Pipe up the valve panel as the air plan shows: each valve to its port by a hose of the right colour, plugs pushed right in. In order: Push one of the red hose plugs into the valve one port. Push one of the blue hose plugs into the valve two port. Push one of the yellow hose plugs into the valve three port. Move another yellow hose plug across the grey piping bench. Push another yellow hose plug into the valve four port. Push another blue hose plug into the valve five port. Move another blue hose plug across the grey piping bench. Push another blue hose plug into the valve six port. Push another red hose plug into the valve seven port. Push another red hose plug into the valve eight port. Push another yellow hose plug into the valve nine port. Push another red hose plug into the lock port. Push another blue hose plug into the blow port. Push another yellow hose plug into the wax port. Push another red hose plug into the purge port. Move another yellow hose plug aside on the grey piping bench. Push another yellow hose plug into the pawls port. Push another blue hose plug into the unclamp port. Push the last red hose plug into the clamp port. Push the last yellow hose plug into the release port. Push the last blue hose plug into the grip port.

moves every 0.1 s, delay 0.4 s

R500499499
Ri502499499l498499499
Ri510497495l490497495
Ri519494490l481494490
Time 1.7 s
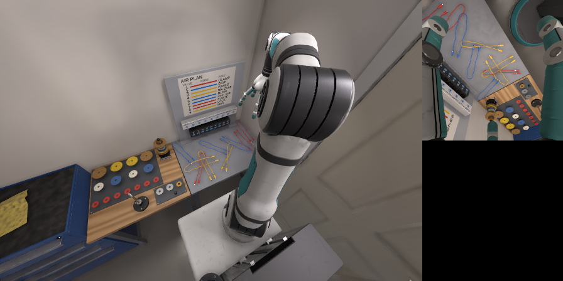C550 R561601391500600500410500457158t500410647i585472647m553573647r447573647l415472647e533530294

Ri518494489l482494489
Ri517495487l483495487
hold
Ri509497492l491497492
hold
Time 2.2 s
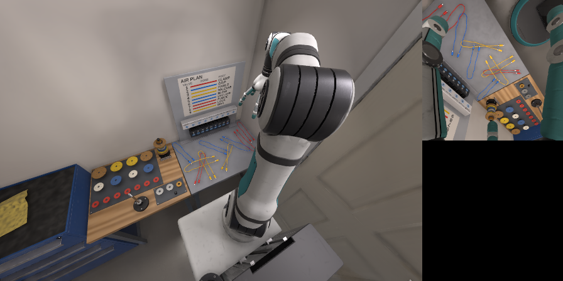C550 R561601391500600500410500457158t500410647i603466638m553573647r447573647l397466638e533530294

Ri504498496l496498496
R497499500501500501500t500504500m498497500r502497500
R492498501502501502500t500507500m496494500r504494500
R484497501505505505500t500510500m494492500r506492500
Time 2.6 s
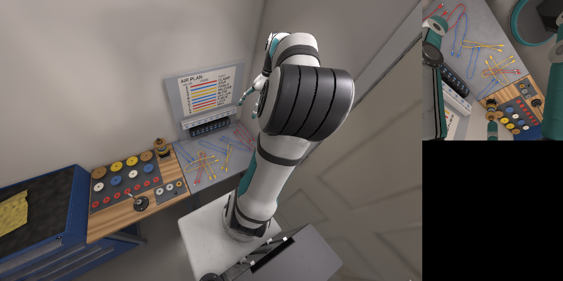C550 R561601391500600500410500457158t500410647i611464631m553573647r447573647l389464631e533530294

R475496502509510509500t500510500m494492500r506492500
R469494503512515514500t500508500m494492500r506492500
R467494504513521519500t500506500m494492500r506492500
R468494504512524521500t500505500m494491500r506491500
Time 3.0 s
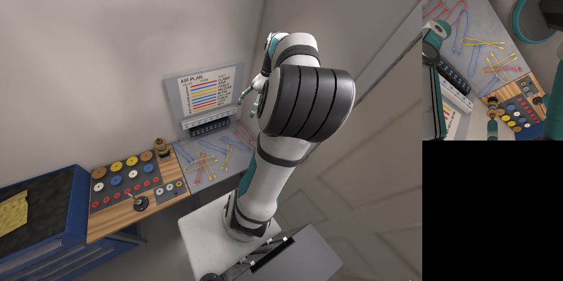C550 R557601392496600504408498460149t500418647i612463630m548566647r452566647l388463630e532530292

R469495504510525523500t500506500m494491500r506491500
R469495504509526524500t500507500m494491500r506491500
R468495504507525524500t500508500m493491500r507491500
R468495504505520522500t500508500m493491500r507491500
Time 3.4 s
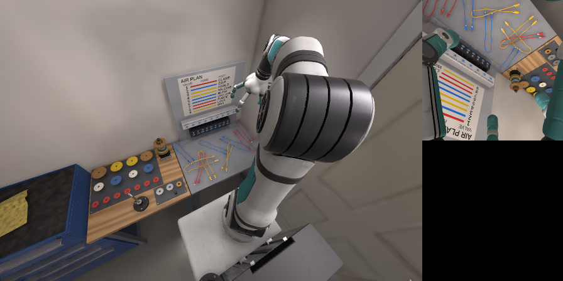C550 R544599395479595523403483483128t500427647i612463629m542558647r458558647l388463629e530529284

R469496505503514518500t500508500m493491500r507491500
R476497504502509513500t500508500m493491500r507491500
R484497503501504507500t500508499m493491496r507491496
R492498502500501503500t500508499m493491492r507491492
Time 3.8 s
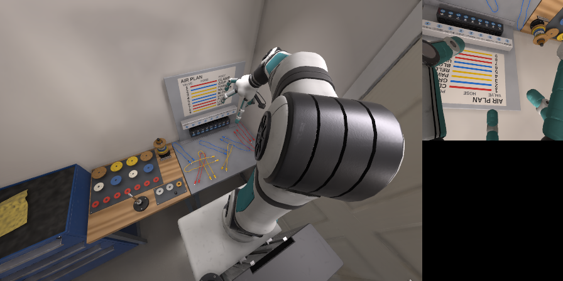C550 R527596398460578548417447516101t500437647i612463629m533545647r467545647l388463629e527529272

Rt500509500m493491489r507491489
R500500500500500501500t500510499m494492490r506492490
Rt500511495m494492493r506492493
Rt500511491m494492497r506492497
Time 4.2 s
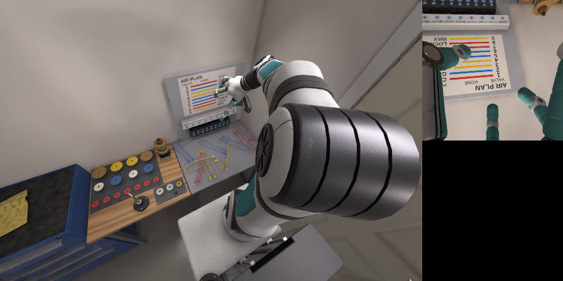C550 R519595400455572553425437522078t500446646i612463629m525535645r475535645l388463629e527529270

Rt500511489m498497499r502497499
Rt500510491m498497499r502497499
Rt500510495m499498500r501498500
Rt500505500m500499500r500499500
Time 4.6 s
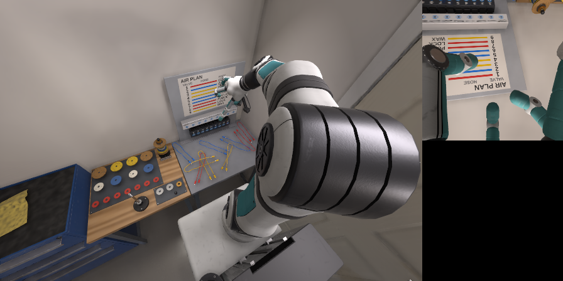C550 R519595400454571553426436522048t500461641i612463629m517523633r483523633l388463629e527529270

Rt500497502i498501502m498497499r502497499l502501502 B500497500
Rt500495500i501500500m499499500r501499500l499500500 B500489500
Rt500500498 B500476500
Rt500506498 B500464500
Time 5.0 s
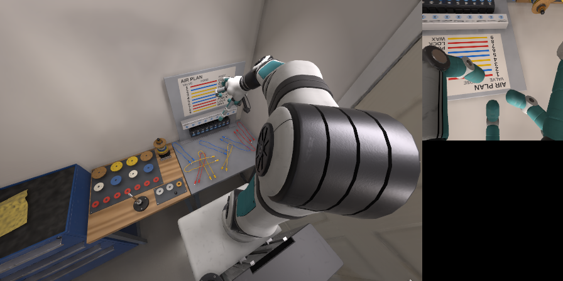C550 R519595400454571553426436522036t500472633i612463629m515521633r485521633l388463629e527529270

Rt500505498i499500500m499499499r501499499l501500500 B500454500
Rt500501500i501500499m501500500r499500500l499500499 B501447500
Rt500500501i501500499m501500500r499500500 B501444500
Rt500502501 B500445500
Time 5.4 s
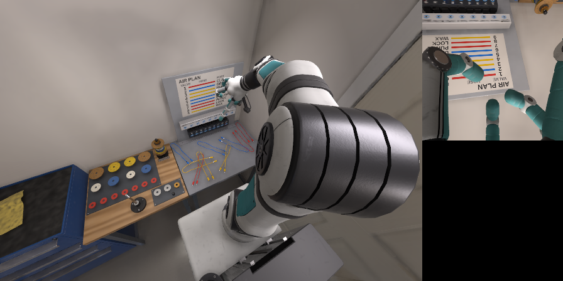C550 R520595401455571553426437522035t500472633i612463630m514519633r486519633l388463630e528529271

Rt500502500i503499497m500501500r500501500l497499497 B500448500
B500455500
B500465500
Ri503499497 B500478500
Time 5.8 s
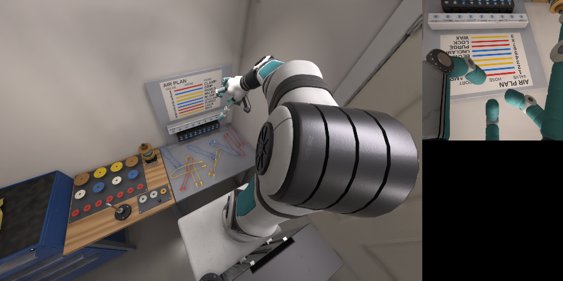C550 R519595400454571553426436522033t500474633i610464632m515519632r485519632l389464631e526529269

B500491500
hold
hold
hold
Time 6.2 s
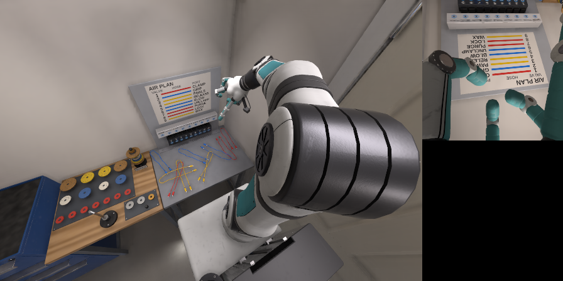C550 R518595400454571553426436522033t500475633i611464631m514520632r486520632l389464631e525529269

hold
hold
hold
hold
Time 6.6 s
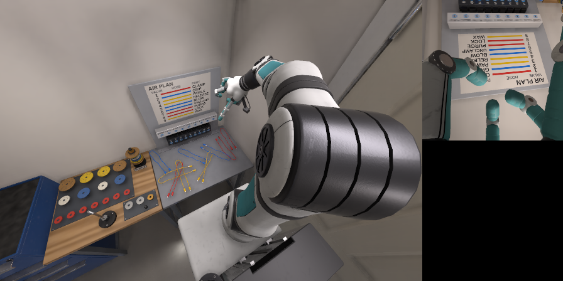C550 R519595400455571553426437522033t500475633i612464630m514520632r486520632l389464631e527529270

hold
R501501500
R501505500e500505500
R501511500e500512500
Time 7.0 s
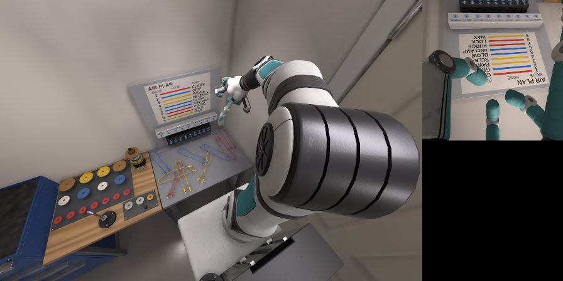C550 R519595400454571553426436522033t500475633i612464630m514520632r486520632l389464631e526529270

R500516500e500518499
R500521500e500520500
R501525499e500520501
R501523499e500520501
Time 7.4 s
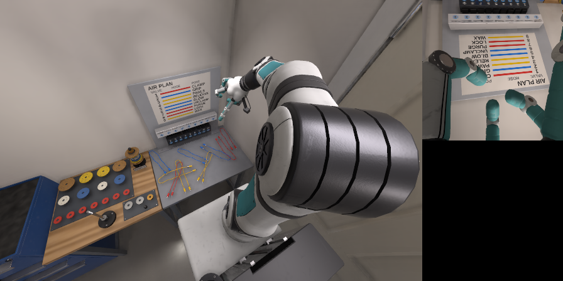C550 R519595400454571553426436522033t500475633i612464630m514520632r486520632l389464631e527529270

R501519500e500520500
R501518500e500520500
R501520500e500520500
R501520500e500520500
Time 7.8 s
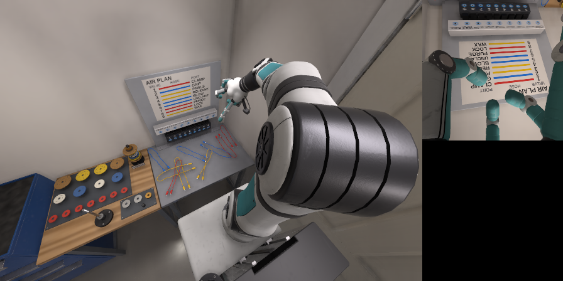C550 R519597400454571553426436522033t500475633i612464630m514520632r486520632l389464631e527529270

R501520500e500520500
R501519500e500520500
R500519500e500520500
R500518500e500520499
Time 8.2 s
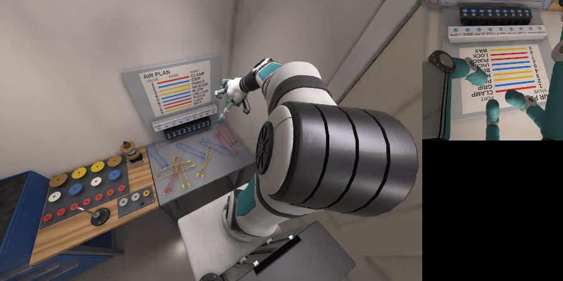C550 R519597400454571553426436522033t500475633i612464630m514520632r486520632l389464631e527528270

R501518499e500520499
R501519499e500520500
R501520500e500520500
R501518500e500520500
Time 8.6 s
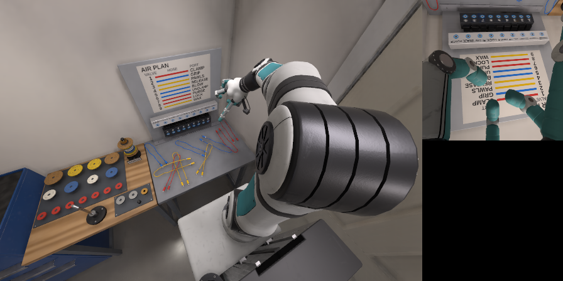C550 R519597400454571553426436522033t500475633i612464630m514520632r486520632l389464631e527529270

R501513500e500520499
R500507500e500513499
hold
hold
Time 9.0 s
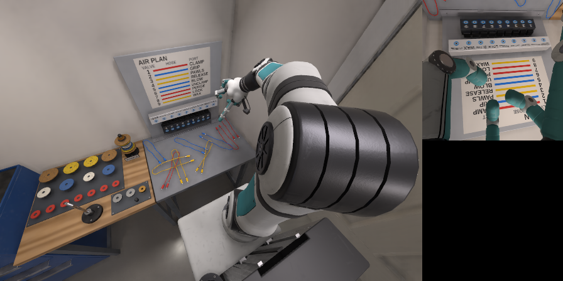C550 R519596400454571553426436522033t500475633i612464630m514520632r486520632l389464631e527529270

hold
hold
hold
B501504500
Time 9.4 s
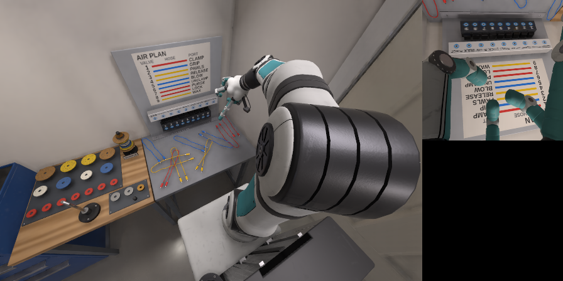C550 R519595400454571553426436522033t500475633i612464630m514520632r486520632l389464631e527529270

B503515500
R499499499 B506530500
B508543500
B510550500
B511551500
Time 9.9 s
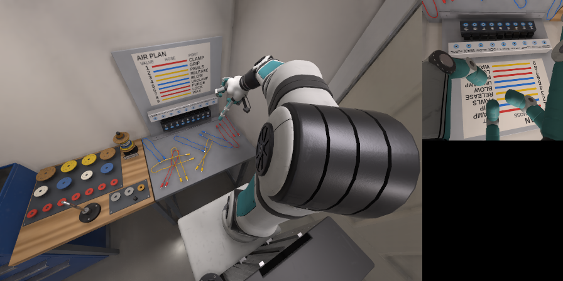C550 R518595400454571553426436522033t500475633i612464630m514520632r486520632l389464631e525529269

B510547500
B507538500
B504524500
B502509500
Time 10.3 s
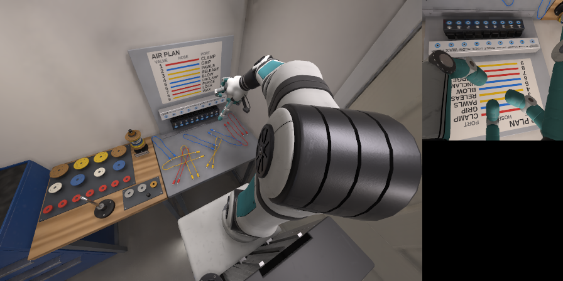C550 R519594400454571553426436522033t500475633i612464630m514520632r486520632l389464631e530529270

hold
hold
hold
hold
